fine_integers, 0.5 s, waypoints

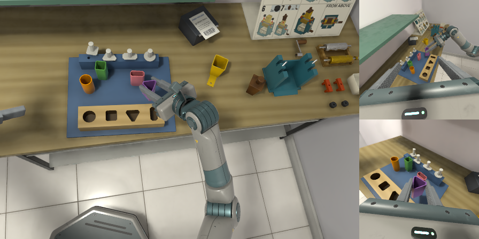R 700 -45 981, 47 66 -58, 81 -58 0, 40. L 491 230 1219, 64 -57 -51, -65 -76 4, 128. Base. Camera 318 -108 1773, 34 -7 -94, 22 -96 16
69958,-4474,98123,-22020,-11353,-11285,3959,49135,22986,121883,23014,-8212,12937,12800,0,0,0

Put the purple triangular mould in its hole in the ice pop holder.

62290,-921,96833,-22768,-10380,-11688,3461,49137,23025,121873,23032,-8212,12919,12800,9,-2,0
